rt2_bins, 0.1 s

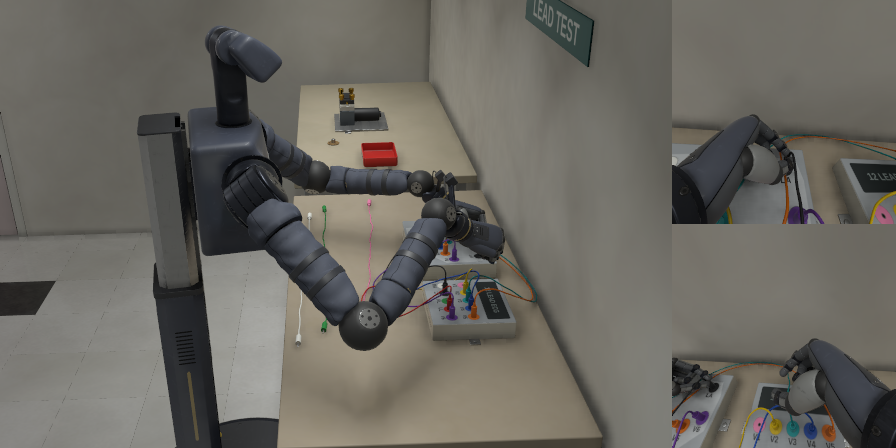R 595 -143 173, 23 59 -78, 93 -36 0, 11, tips 15 29 124, 15 65 125, 6 44 74, -10 40 66, -21 39 60. L 659 57 82, 8 -71 -70, -100 -9 -2, 0, tips 18 -39 124, 17 -55 125, 6 -44 66, -10 -40 59, -21 -41 54. Base. Camera -33 -1651 1008, 16 89 -43, 98 -19 -2

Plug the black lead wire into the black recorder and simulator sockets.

0 128 128 128 128 128 128 227 128 128 128 128 128 128 128 128 128 128 128 128 128 128 128 128 128 128 128 128 128 255 128 130 129 127 127 129 128 128 127 128 127 127 128 127 127 128 128 128
